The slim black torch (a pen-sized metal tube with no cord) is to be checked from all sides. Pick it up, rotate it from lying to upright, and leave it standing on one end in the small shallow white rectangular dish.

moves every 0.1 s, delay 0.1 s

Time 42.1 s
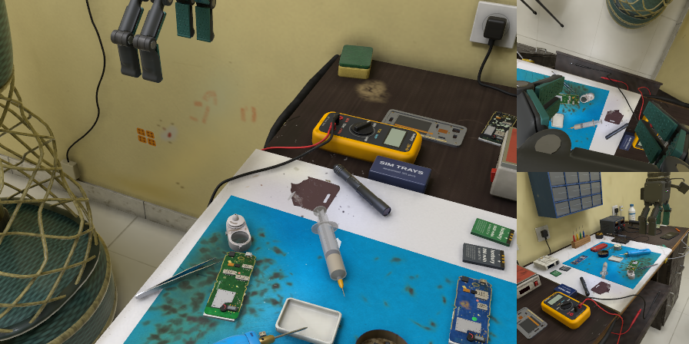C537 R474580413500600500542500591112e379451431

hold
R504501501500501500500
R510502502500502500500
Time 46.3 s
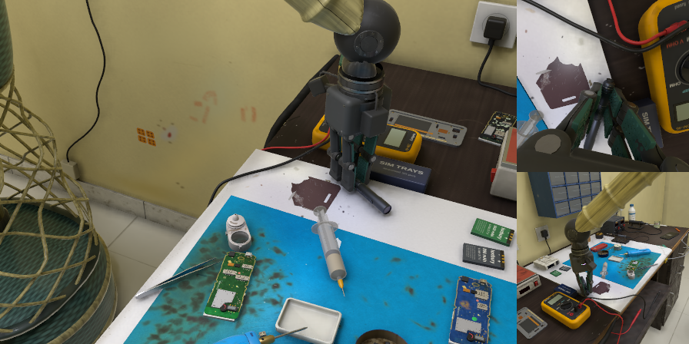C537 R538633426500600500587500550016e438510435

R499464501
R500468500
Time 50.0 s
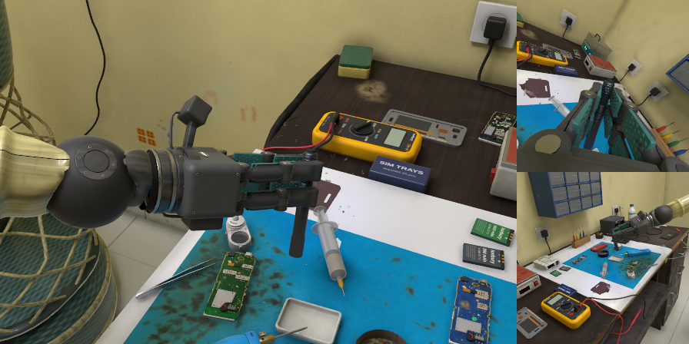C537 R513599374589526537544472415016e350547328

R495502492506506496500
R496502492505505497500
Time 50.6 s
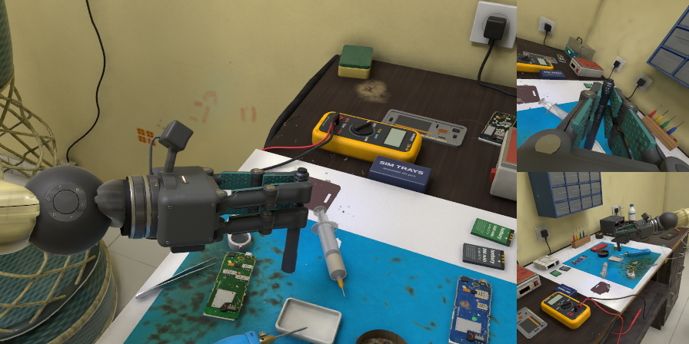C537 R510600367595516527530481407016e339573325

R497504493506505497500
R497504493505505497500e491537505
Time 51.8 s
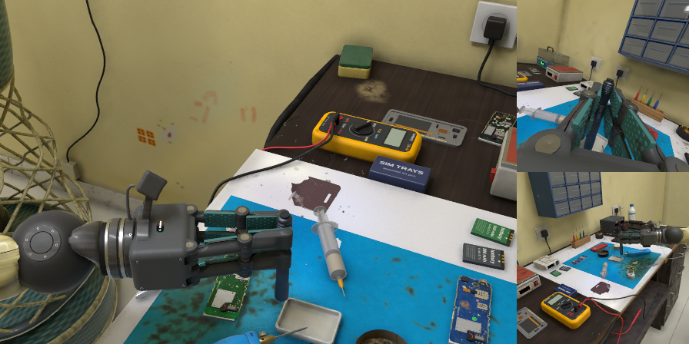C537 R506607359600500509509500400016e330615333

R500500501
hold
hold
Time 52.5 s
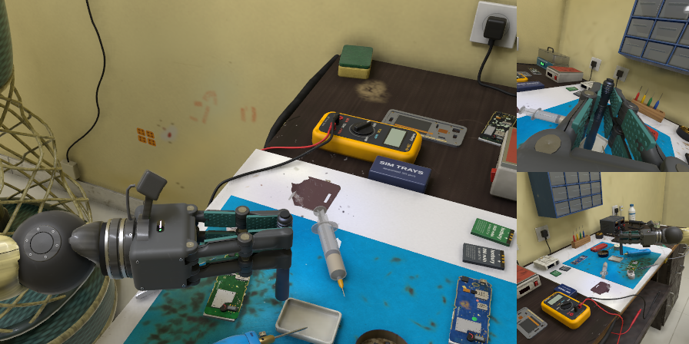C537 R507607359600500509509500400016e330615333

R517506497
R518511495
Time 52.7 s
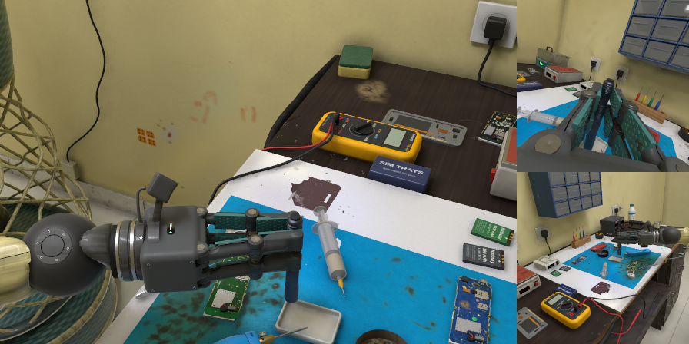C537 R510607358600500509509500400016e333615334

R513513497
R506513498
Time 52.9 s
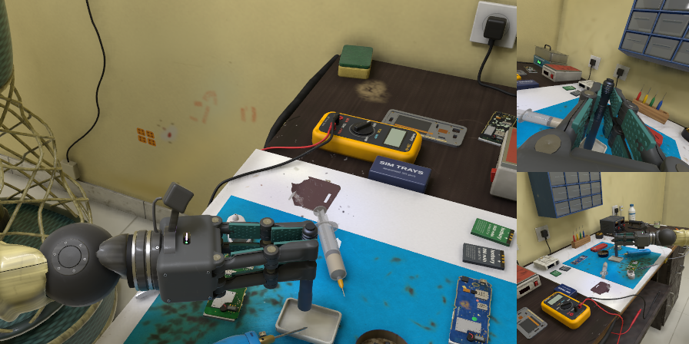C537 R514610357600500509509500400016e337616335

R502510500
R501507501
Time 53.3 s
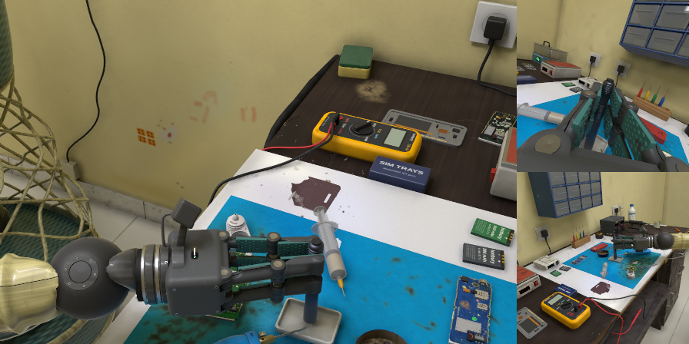C537 R515615357600500509509500400016e338620336

R500501501
hold
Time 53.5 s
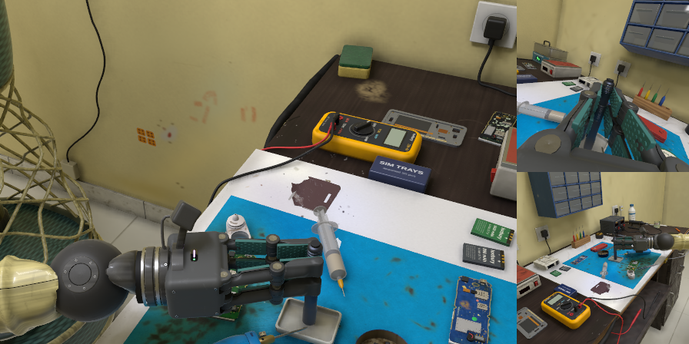C537 R515615357600500509509500400016e338620336

R500500500
hold
hold
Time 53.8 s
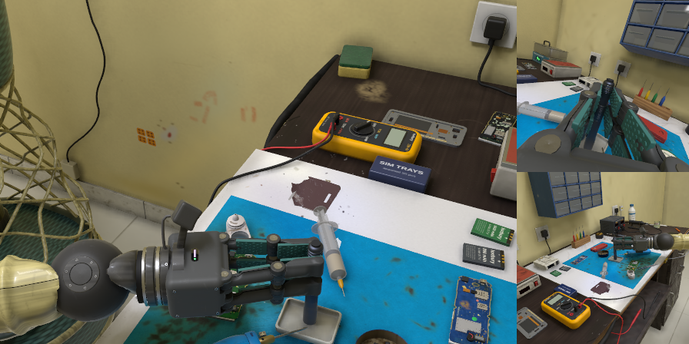C537 R515615357600500509509500400016e338620337

hold
R500500501500500500524
hold
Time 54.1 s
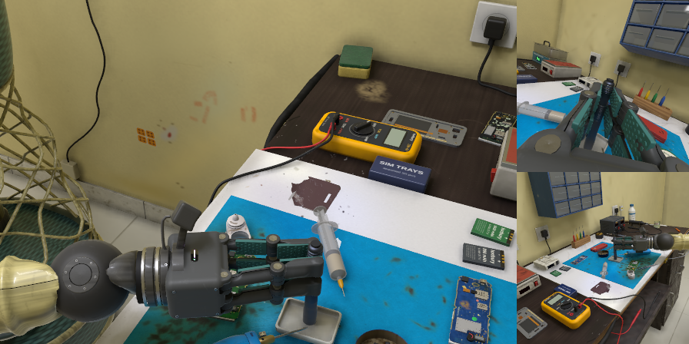C537 R515615357600500509509500400016e338620337

hold
hold
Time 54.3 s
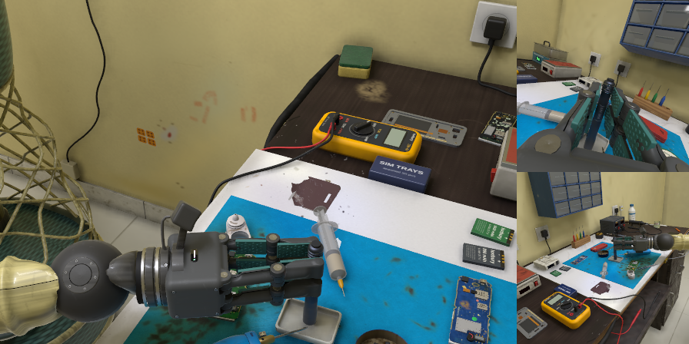C537 R515615357600500509509500400027e338621337

hold
R500500500
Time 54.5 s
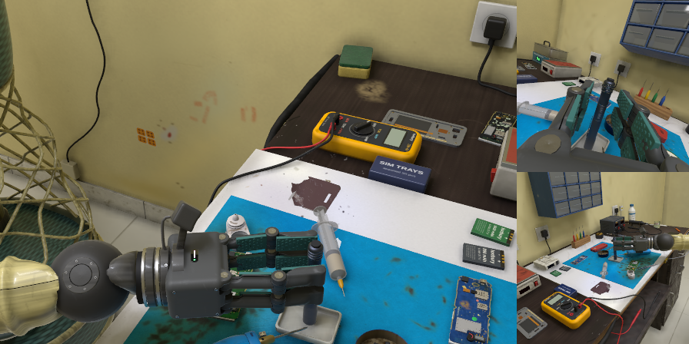C537 R515615357600500509509500400040e338621337

R498500500
R493499500
R485496499500500500512
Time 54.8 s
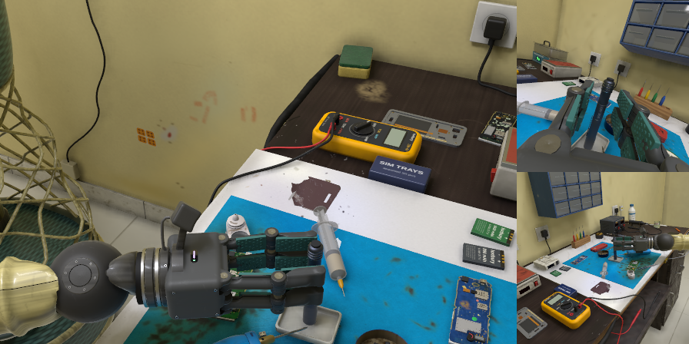C537 R514615357600500509509500400040e337621337

R476491499
R471483498500500500522
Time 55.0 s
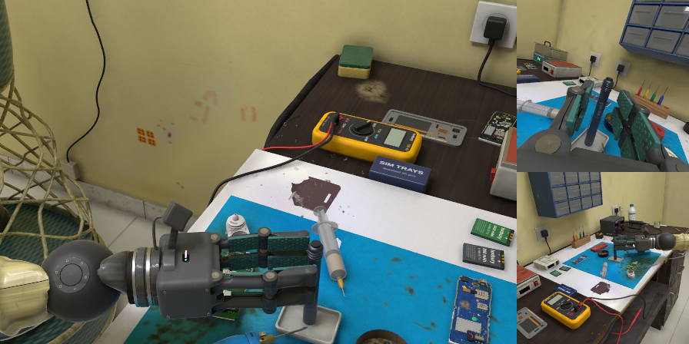C537 R511615357600500509509500400043e334620336

R468473498
R471469498
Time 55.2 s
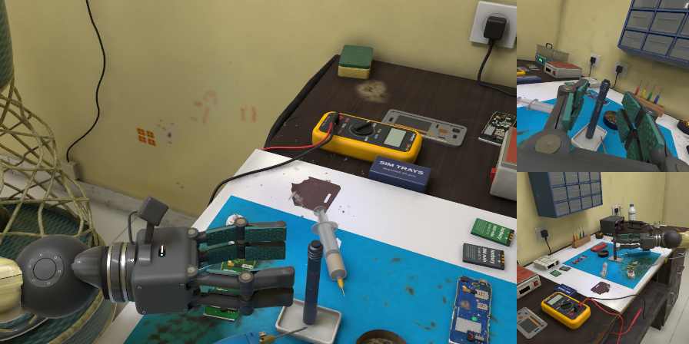C537 R505611356600500509509500400063e328618334

R478469499
R486475499
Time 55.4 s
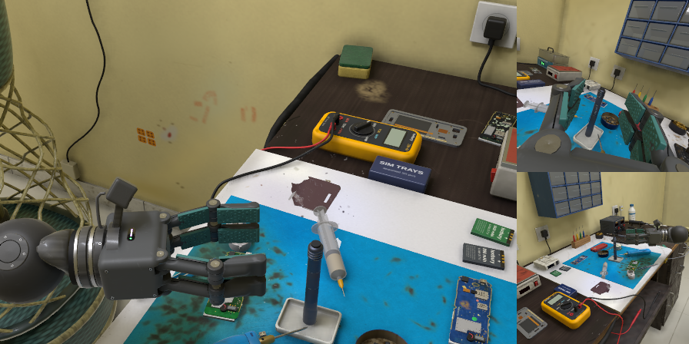C537 R498605355600500509509500400065e322612332

R492483500
R496490500
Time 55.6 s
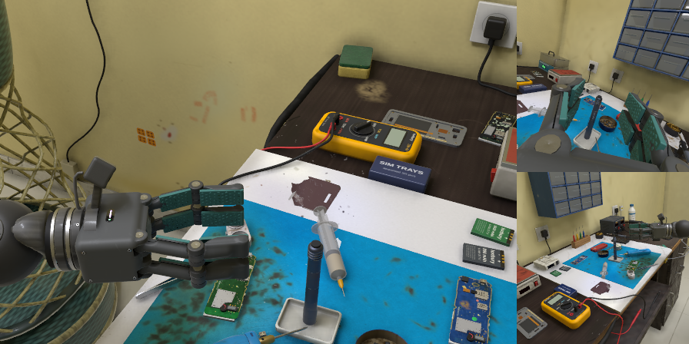C537 R495599355600500509509500400065e319607330

hold
hold
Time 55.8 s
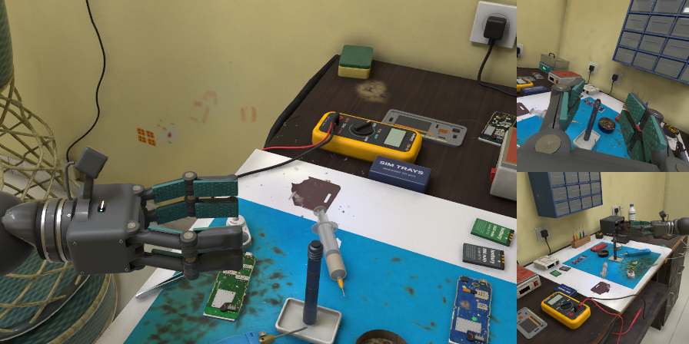C537 R494597355600500509509500400065e318605330

hold
hold
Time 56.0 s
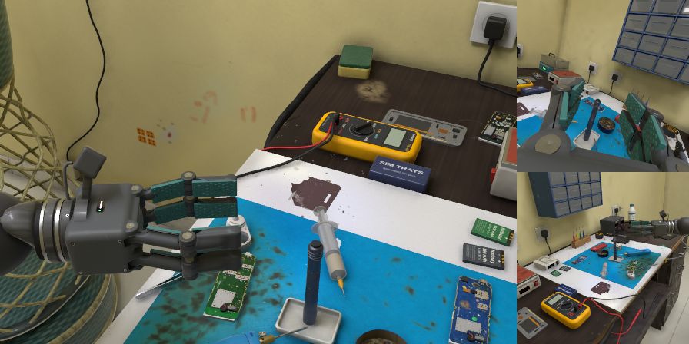C537 R494597355600500509509500400065e318605330

hold
R501499501
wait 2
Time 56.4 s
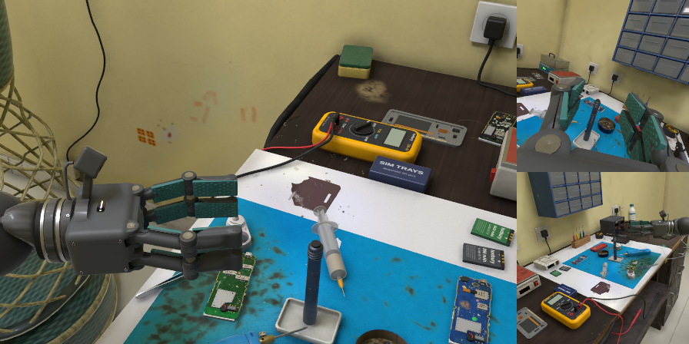C537 R494597355600500509509500400065e318605330

hold
hold
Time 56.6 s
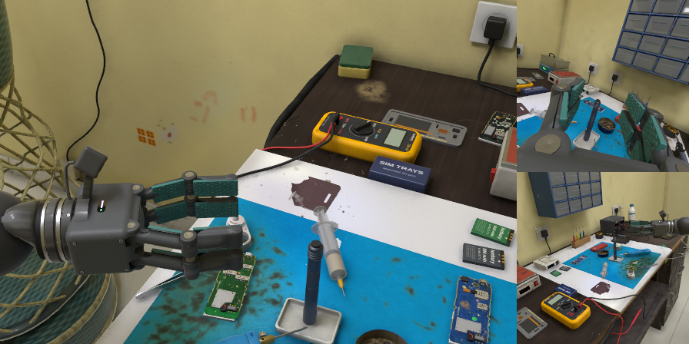C537 R494597355600500509509500400065e318605330

hold
hold
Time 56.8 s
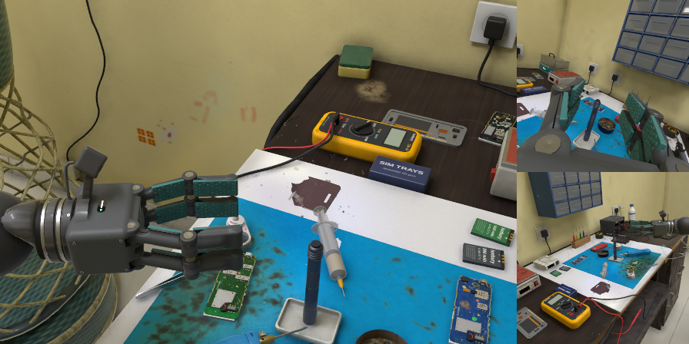C537 R494597355600500509509500400065e318605330

hold
hold
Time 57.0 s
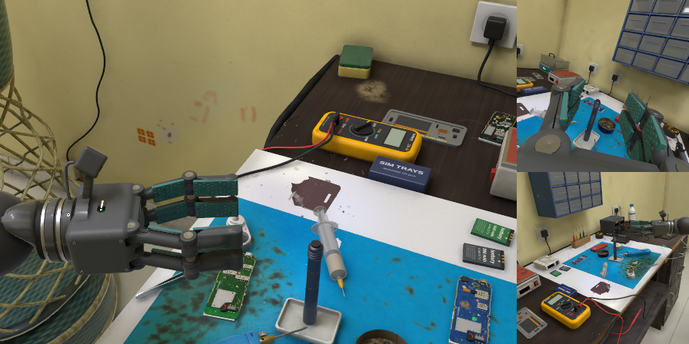C537 R494597355600500509509500400065e318605330

hold
hold
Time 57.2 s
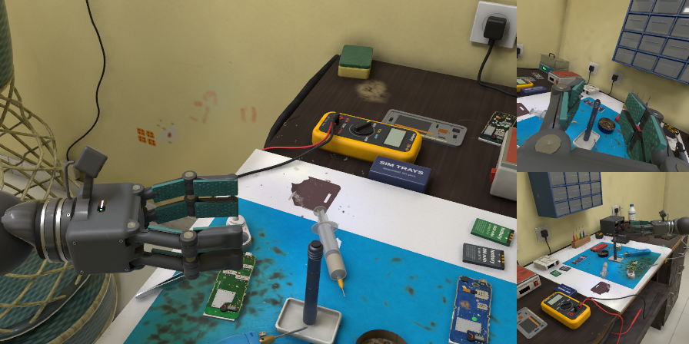C537 R494597355600500509509500400065e318605330

done
